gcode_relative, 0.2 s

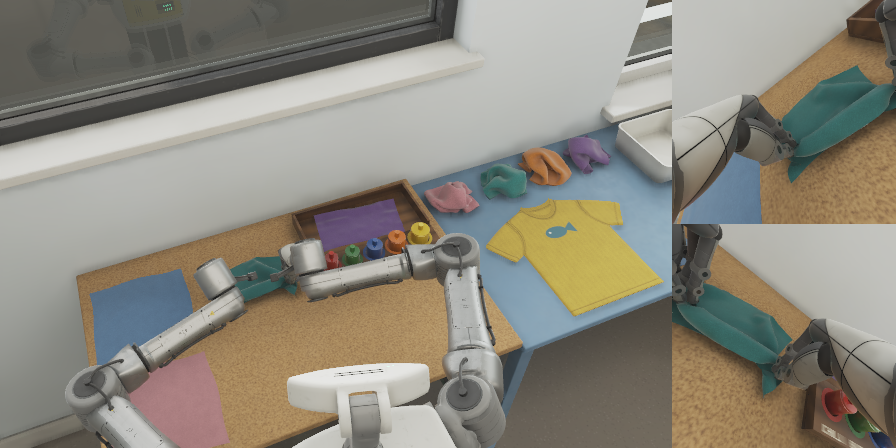R 700 -79 36, 0 0 -100, 100 1 0, 0, tips 18 47 134, 26 53 135, 4 48 134, -12 50 131. L 718 105 38, 0 0 -100, -100 -1 0, 0, tips 18 -45 135, 27 -55 136, 5 -53 134, -11 -52 132. Base. Camera -301 171 1338, 64 -24 -73, -37 -93 -2

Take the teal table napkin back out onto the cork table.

T1 G91 G1 X2.4 Y-0.1 Z-0.1 A0.0 B0.0 C0.0 S0.5
T2 G91 G1 X3.0 Y0.2 Z-0.7
